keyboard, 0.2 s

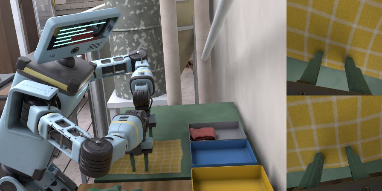R -78 707 1294, -1 100 0, 100 1 -9, 40. L -55 707 1550, 0 100 1, -100 0 8, 40. Base. Camera 720, -3 30 95, 100 9 0

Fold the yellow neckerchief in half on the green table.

R> f1
